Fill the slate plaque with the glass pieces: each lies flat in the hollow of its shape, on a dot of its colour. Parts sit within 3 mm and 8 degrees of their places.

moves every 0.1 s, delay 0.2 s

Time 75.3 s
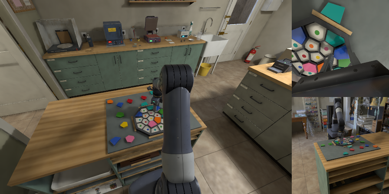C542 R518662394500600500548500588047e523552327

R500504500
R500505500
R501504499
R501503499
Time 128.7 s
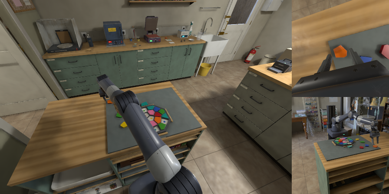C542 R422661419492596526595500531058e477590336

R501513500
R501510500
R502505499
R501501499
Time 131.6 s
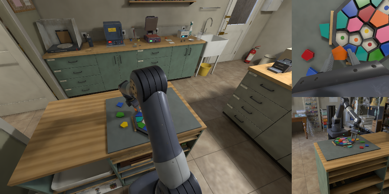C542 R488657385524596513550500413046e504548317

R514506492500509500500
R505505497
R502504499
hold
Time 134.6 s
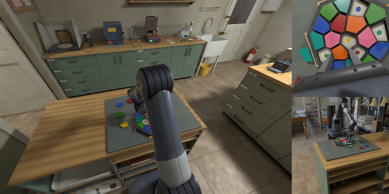C542 R497665380528596507528499404052e505550320

R501496499
R501491500500500500503
R499486502499498501500
R495484507498495501500
R486485518496487503500
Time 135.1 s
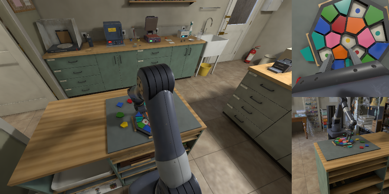C542 R497662380527596507529499404055e505549319

R475489530493477505500
R466495542491469506500
R460499549491464507500
R457501553492460509500
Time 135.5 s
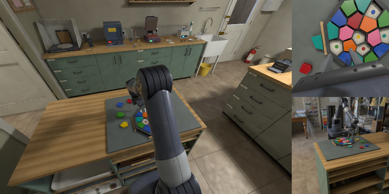C542 R487657393519598505557493418055e503554324

R458503552493460509500
R465505545495465508500
R471506536497472508500
R482506523499482506500
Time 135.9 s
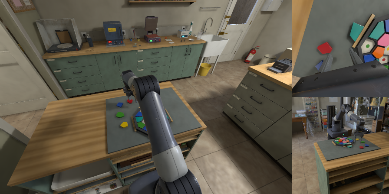C542 R469658414506600500593495463055e497575340

R492505511500491503500
R497504503
R499503500
hold
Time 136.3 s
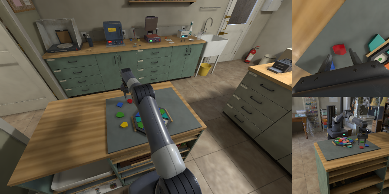C542 R464660421500600499598499480055e495585345

hold
hold
R501504500501499500500
R501509500
R501512500
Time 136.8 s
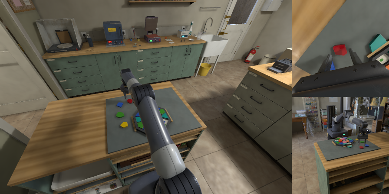C542 R463661421500600499598500480055e495586345

R501513500
R501511499
R501506499
hold
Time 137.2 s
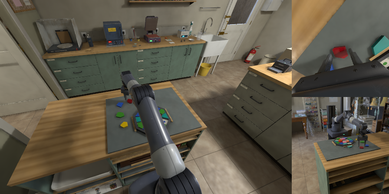C542 R464667421500600500598500481055e495588346

hold
R501499499500500500485
hold
hold
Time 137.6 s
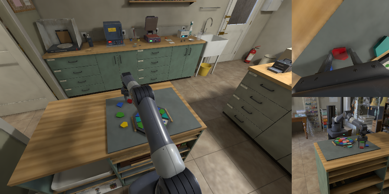C542 R464668421500600500598500481055e495588346

hold
hold
hold
R500494500
R501487499
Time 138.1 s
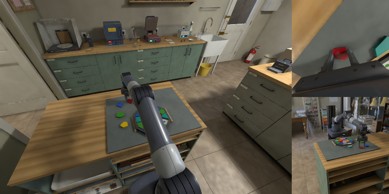C542 R464668421500600500598500481044e495588346

R502479497500497500500
R504475494500493500500
R508478488500483500500
R512484481500472500500
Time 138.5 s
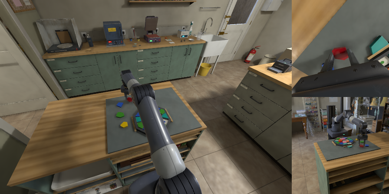C542 R464660420500600500599500486044e496583344

R516490474500462500500
R519496469500454500500
R521499466500451500500
R522499466500450500500
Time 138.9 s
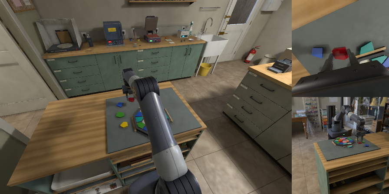C542 R470656410500600500592500540044e500568336

R522498466500449500500
R521499465500450499500
R521499465500449499500
R521499466499449500500
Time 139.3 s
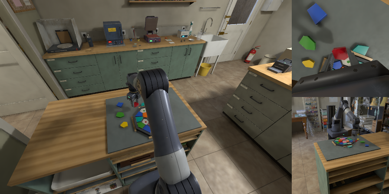C542 R479656397499600501548500588044e504558329

R522499466499449500500
R521499466500450500500
R521500466500449500500
R521502467500451500500
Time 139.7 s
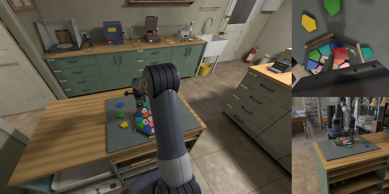C542 R489656381499600500465500594044e511547317

R518504471500457499500
R514506476500465499500
R509507485500478500500
R505506492500489500500
